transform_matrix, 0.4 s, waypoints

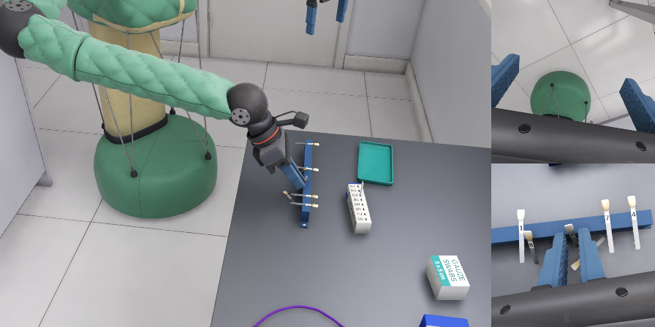R 1021 -292 42, 47 33 -82, 69 -71 11, 13. L 769 67 213, 0 0 -100, 0 -100 0, 110. Camera 1542 -961 755, -56 55 -62, 68 73 3
right matrix: 0.544 0.692 0.474 1.021 0.619 -0.713 0.329 -0.292 0.566 0.115 -0.817 0.042; gripper: 0.013
left matrix: 1.000 0.002 -0.002 0.769 0.002 -1.000 0.002 0.067 -0.002 -0.002 -1.000 0.213; gripper: 0.110

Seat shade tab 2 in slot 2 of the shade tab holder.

right matrix: 0.545 0.692 0.474 1.021 0.619 -0.713 0.329 -0.292 0.566 0.115 -0.817 0.041; gripper: 0.006
left matrix: 1.000 0.002 -0.001 0.769 0.002 -1.000 0.001 0.067 -0.001 -0.001 -1.000 0.213
